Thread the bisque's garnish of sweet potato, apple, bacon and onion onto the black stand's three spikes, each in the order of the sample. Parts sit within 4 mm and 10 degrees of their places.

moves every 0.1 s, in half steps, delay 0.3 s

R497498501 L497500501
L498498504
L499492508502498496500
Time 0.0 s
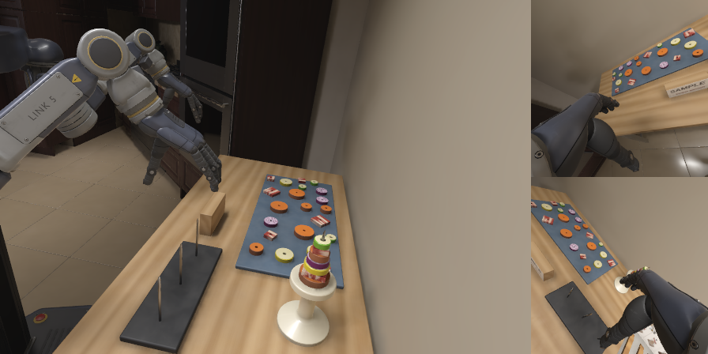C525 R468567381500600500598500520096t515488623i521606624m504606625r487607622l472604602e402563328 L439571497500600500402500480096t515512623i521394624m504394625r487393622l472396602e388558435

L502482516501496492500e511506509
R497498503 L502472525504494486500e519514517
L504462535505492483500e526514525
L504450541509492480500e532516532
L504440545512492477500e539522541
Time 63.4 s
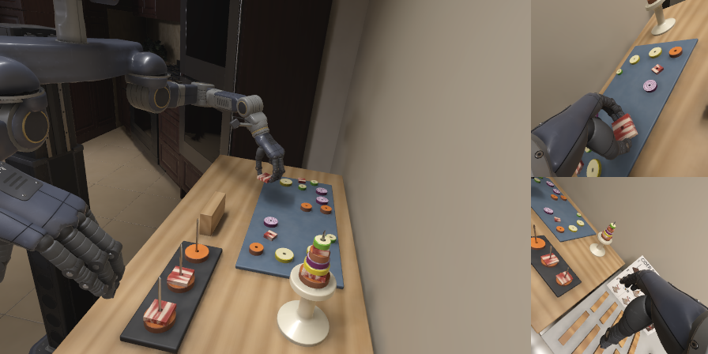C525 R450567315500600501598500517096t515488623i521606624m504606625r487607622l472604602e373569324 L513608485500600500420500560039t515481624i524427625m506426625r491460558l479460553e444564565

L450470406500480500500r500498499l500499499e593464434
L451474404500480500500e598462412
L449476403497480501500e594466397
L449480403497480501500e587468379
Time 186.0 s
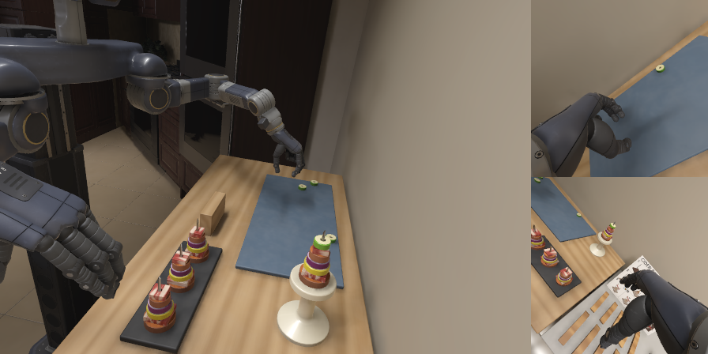C525 R450567315500600501598500517096t515488623i521606624m504606625r487607622l472604602e373569324 L531603489499600500401499515039t515481625i524426626m506426626r490460566l479461559e458554558

L550542575e502532496
L540546562e505532494
L524544539e505528494
L511534520e504518495
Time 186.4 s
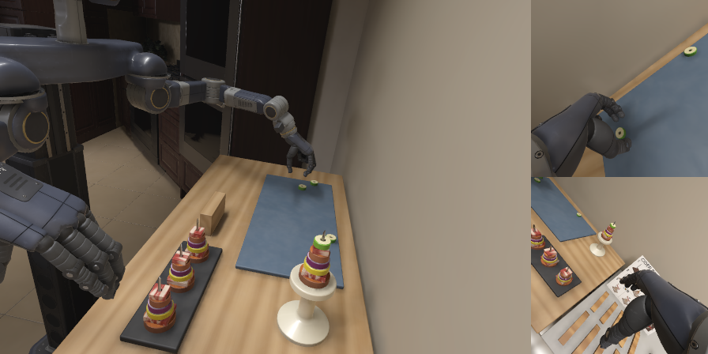C525 R450567315500600501598500517096t515488623i521606624m504606625r487607622l472604602e373569324 L545610508499600499401499515039t515481625i524426626m506426626r490460566l479461559e455559560

L502518505
hold
hold
L497498501
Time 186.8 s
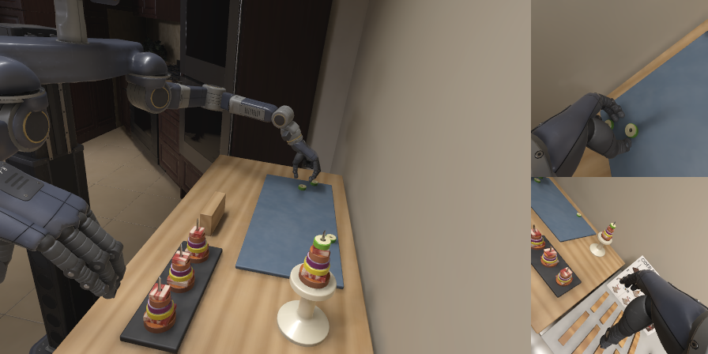C525 R450567315500600500598500517096t515488623i521606624m504606625r487607622l472604602e373569324 L551620518499600499401499515039t515481625i524426626m506426626r490460566l479461559e456565559

hold
hold
L498498499
hold
hold
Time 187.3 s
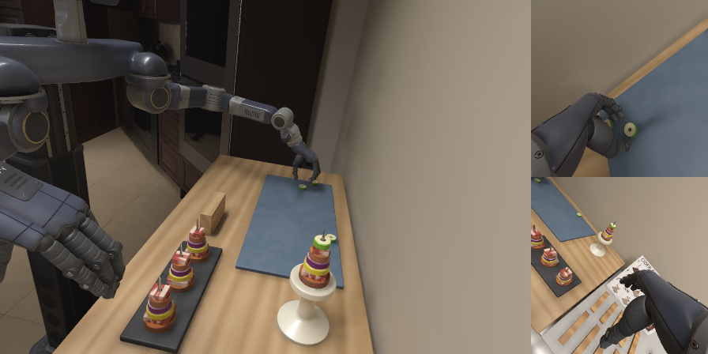C525 R450567315500600501598500517096t515488623i521606624m504606625r487607622l472604602e373569324 L551620518500600500401500515039t515481625i524426626m506426626r490460566l479461559e456565559

hold
L498520499t500494500i500506500m500506500
L498542499
L498544499t500494500i500506500m500506500
L498530499t500494500i500506500m500506500
L498516499t500495500i500506500m500506500
L497504501t500499499i500501499m500502499
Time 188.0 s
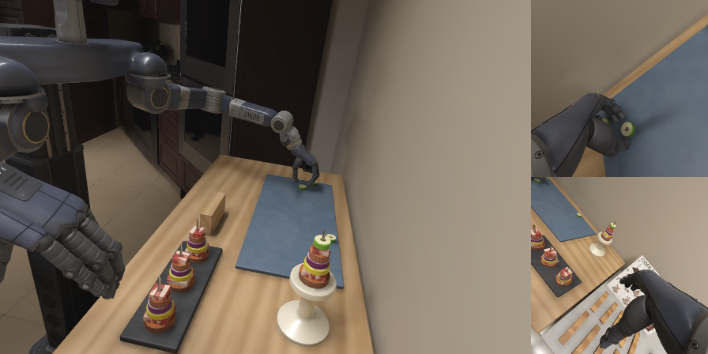C525 R450567315500600501598500517096t515488623i521606624m504606625r487607622l472604602e373569324 L551625517500600500401500515031t515477625i524431626m506430626r490460566l479461559e456567558

Lt501494498i499502499m500502498r500500499
L497502501t501489497i499503499m500504498r500500497l501499498
L497486501t501490498
L497468501i500504499r500500497l501499497e503476503
